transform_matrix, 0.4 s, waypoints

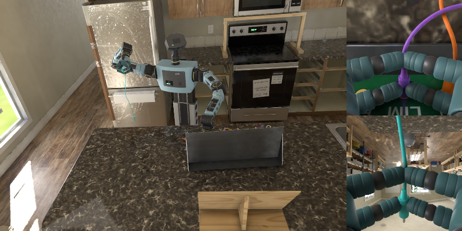R 460 -234 485, 79 21 -58, -26 97 0, 0, tips 19 -4 108, 19 6 108, -19 9 107, -19 -10 107. L 597 397 62, 3 2 -100, -34 94 1, 0, tips 19 4 107, 19 -5 107, -19 -9 107, -19 9 107. Base. Camera 1826 713 1146, -77 -34 -54, -35 93 -8
right matrix: -0.559 -0.259 0.788 0.460 -0.149 0.966 0.212 -0.234 -0.816 0.001 -0.578 0.485; gripper: 0.000; thumb: 0.019 -0.004 0.108; index: 0.019 0.006 0.108; middle: -0.019 0.009 0.107; ring: -0.019 -0.010 0.107
left matrix: -0.938 -0.345 0.026 0.597 -0.345 0.939 0.019 0.397 -0.031 0.009 -0.999 0.062; gripper: 0.000; thumb: 0.019 0.004 0.107; index: 0.019 -0.005 0.107; middle: -0.019 -0.009 0.107; ring: -0.019 0.009 0.107
base: 0.000 0.000 0.000

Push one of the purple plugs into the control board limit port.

right matrix: -0.559 -0.259 0.788 0.461 -0.150 0.966 0.211 -0.234 -0.816 0.000 -0.578 0.484; thumb: 0.019 0.008 0.097; index: 0.019 -0.013 0.089; middle: -0.019 -0.008 0.091; ring: -0.019 0.007 0.091
left matrix: -0.939 -0.345 0.021 0.597 -0.344 0.939 0.018 0.396 -0.026 0.010 -1.000 0.060; gripper: 0.028; thumb: 0.019 0.024 0.110; index: 0.019 -0.025 0.111; middle: -0.019 -0.026 0.111; ring: -0.019 0.026 0.111
